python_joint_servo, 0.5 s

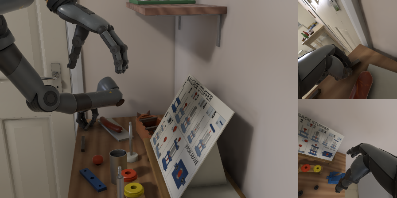R joints 86 49 -61 125 65 -98 90, 505 14 440, 0 0 -100, 100 0 0, 96, tips 17 -13 122, 29 106 123, 6 107 125, -18 107 121. L joints 20 14 69 61 -47 -100 124, 200 659 16, -2 9 -100, 100 8 -2, 9, tips 17 -36 122, 25 -61 124, 6 -62 124, -14 -61 121. Torso joints 756. Base. Camera 764 -657 588, -20 93 -31, 98 20 -1
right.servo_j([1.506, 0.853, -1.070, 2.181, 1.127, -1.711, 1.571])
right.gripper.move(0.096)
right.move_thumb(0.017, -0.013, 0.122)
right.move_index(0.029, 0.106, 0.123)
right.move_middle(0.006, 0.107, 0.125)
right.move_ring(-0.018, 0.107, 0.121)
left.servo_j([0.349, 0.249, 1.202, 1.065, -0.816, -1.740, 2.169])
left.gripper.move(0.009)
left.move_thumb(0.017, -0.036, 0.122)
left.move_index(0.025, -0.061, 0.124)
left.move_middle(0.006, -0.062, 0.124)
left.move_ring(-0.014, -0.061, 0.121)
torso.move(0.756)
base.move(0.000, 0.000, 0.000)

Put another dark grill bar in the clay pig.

right.servo_j([1.505, 0.855, -1.070, 2.181, 1.127, -1.711, 1.571])
left.servo_j([0.353, 0.246, 1.201, 1.096, -0.822, -1.763, 2.149])
left.gripper.move(0.000)
left.move_thumb(0.018, -0.048, 0.118)
left.move_index(0.024, -0.052, 0.121)
left.move_middle(0.006, -0.059, 0.123)
left.move_ring(-0.014, -0.058, 0.120)
